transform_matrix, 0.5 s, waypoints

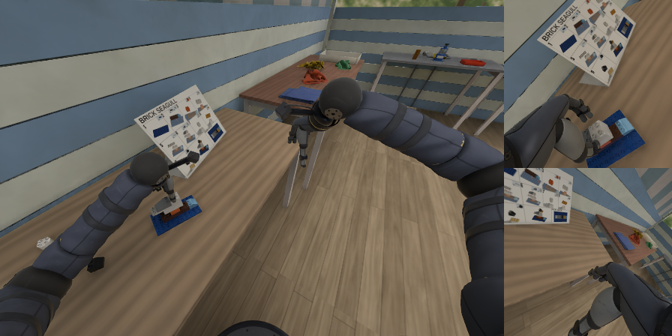R 548 -196 242, 0 0 -100, 100 0 0, 96, tips 15 -12 123, 21 106 124, 4 106 125, -13 107 122, -28 104 102. L 540 216 108, 0 0 -100, -88 -48 0, 42, tips 15 -17 124, 24 -74 125, 6 -74 125, -10 -41 58, -22 -40 53. Base. Camera 133 -10 561, 74 -8 -67, -11 -99 0
right matrix: 0.000 1.000 0.000 0.548 1.000 0.000 0.000 -0.196 0.000 0.000 -1.000 0.242; gripper: 0.096; thumb: 0.015 -0.012 0.123; index: 0.021 0.106 0.124; middle: 0.004 0.106 0.125; ring: -0.013 0.107 0.122; little: -0.028 0.104 0.102
left matrix: 0.481 -0.877 0.001 0.540 -0.877 -0.481 0.001 0.216 0.000 -0.001 -1.000 0.108; gripper: 0.042; thumb: 0.015 -0.017 0.124; index: 0.024 -0.074 0.125; middle: 0.006 -0.074 0.125; ring: -0.010 -0.041 0.058; little: -0.022 -0.040 0.053
base: 0.000 0.000 0.000

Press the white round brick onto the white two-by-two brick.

right matrix: 0.000 1.000 0.000 0.547 1.000 0.000 0.000 -0.196 0.000 0.000 -1.000 0.242
left matrix: 0.480 -0.877 0.001 0.522 -0.877 -0.480 0.001 0.310 0.000 -0.001 -1.000 0.134; gripper: 0.044; index: 0.024 -0.076 0.125; middle: 0.006 -0.076 0.125; ring: -0.010 -0.041 0.063; little: -0.021 -0.039 0.058
